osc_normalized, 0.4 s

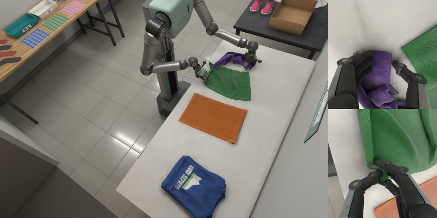R 361 -72 847, 38 21 -90, 92 0 39, 0, tips 0 -7 142, 23 -5 144, 0 11 149, -23 -7 141. L 603 246 821, 3 9 -100, -29 -95 -9, 45, tips 0 32 145, 23 -30 147, 0 -31 147, -23 -31 146. Base. Camera 885 -1110 2266, -40 37 -84, 82 56 -14

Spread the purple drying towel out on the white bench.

[0.000, 0.000, 0.000, 0.000, 0.000, 0.000, 1.00, 0.000, 0.000, 0.000, 0.000, 0.000, 0.000, 0.000, 0.000, 0.000, 0.000, 0.000, 0.000, 0.013, 0.036, -0.001, 0.000, 0.000, 0.000, 0.50, 0.000, -0.030, 0.000, 0.000, 0.048, 0.000, 0.000, 0.033, 0.000, 0.000, 0.034, 0.004, 0.000, 0.000, 0.000]
